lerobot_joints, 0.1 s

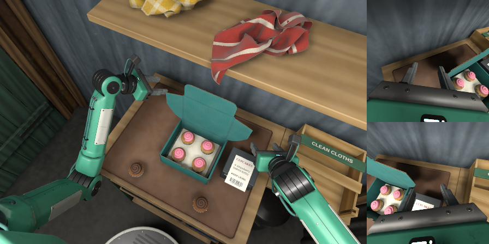R joints 71 55 -79 114 -129 49 40, 653 -189 194, 64 37 -67, 48 -88 -3, 63. L joints 27 7 6 110 33 -88 156, 682 231 207, 70 -42 -57, -52 -85 -1, 52. Torso joints 717. Base. Camera 266 -96 901, 42 22 -88, 50 -87 1
{"right_j1.pos": 70.9, "right_j2.pos": 55.4, "right_j3.pos": -79.1, "right_j4.pos": 114.0, "right_j5.pos": -128.9, "right_j6.pos": 48.6, "right_j7.pos": 39.9, "right_grip.pos": 57, "left_j1.pos": 26.7, "left_j2.pos": 6.5, "left_j3.pos": 5.6, "left_j4.pos": 109.7, "left_j5.pos": 33.4, "left_j6.pos": -87.8, "left_j7.pos": 156.0, "left_grip.pos": 47, "t1.pos": 717.5, "forward.pos": 0.0, "left.pos": 0.0, "turn_left.pos": 0.0}

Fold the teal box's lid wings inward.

{"right_j1.pos": 71.4, "right_j2.pos": 55.0, "right_j3.pos": -78.9, "right_j4.pos": 109.0, "right_j5.pos": -124.1, "right_j6.pos": 41.6, "right_j7.pos": 30.7, "right_grip.pos": 57, "left_j1.pos": 26.8, "left_j2.pos": 6.6, "left_j3.pos": 5.6, "left_j4.pos": 109.6, "left_j5.pos": 33.4, "left_j6.pos": -87.8, "left_j7.pos": 156.0, "left_grip.pos": 47, "t1.pos": 717.4, "forward.pos": 0.1, "left.pos": -0.2, "turn_left.pos": 0.0}
